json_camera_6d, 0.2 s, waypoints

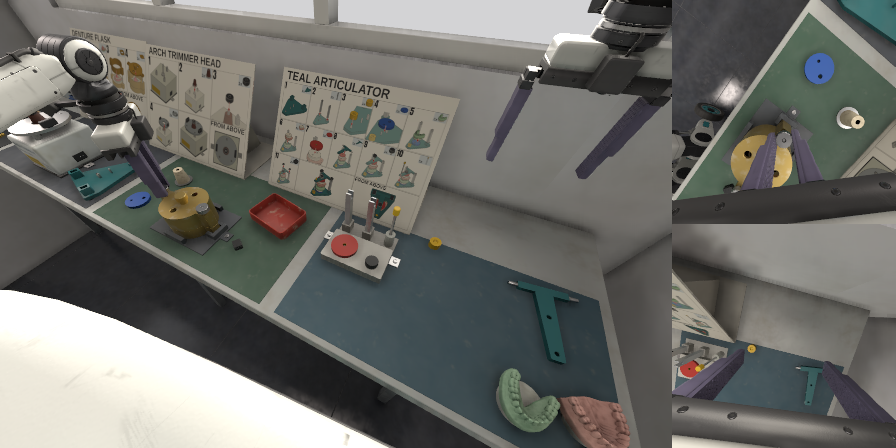R 339 -108 421, 0 66 75, 93 27 -24, 128. L -409 -85 582, 0 66 75, -32 -71 63, 25. Base. Camera 471, 0 -66 -75
{"right": {"position": [0.339, -0.108, 0.421], "rotation": [0.357, -0.700, 0.618, 0.934, 0.268, -0.236], "gripper": 0.128}, "left": {"position": [-0.409, -0.085, 0.582], "rotation": [-0.948, 0.235, -0.212, -0.317, -0.711, 0.628], "gripper": 0.025}, "base": [0.000, 0.000, 0.000]}

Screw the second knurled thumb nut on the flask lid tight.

{"right": {"position": [0.339, -0.107, 0.421], "rotation": [0.357, -0.700, 0.618, 0.934, 0.269, -0.236], "gripper": 0.128}, "left": {"position": [-0.409, -0.085, 0.582], "rotation": [-0.983, -0.134, 0.125, 0.183, -0.736, 0.652], "gripper": 0.000}, "base": [0.000, 0.000, 0.000]}
